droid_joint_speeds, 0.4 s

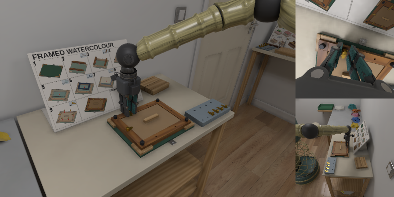R joints 104 24 57 86 106 65 -123, 832 -73 848, 0 -1 -100, -4 -100 1, 23. Torso joints 626. Camera 289 323 1316, 63 -58 -52, -65 -76 5

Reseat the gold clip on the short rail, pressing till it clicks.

[0.09, 0.01, 0.03, 0.11, 0.03, 0.06, 0.02, 0.79, 0.000]
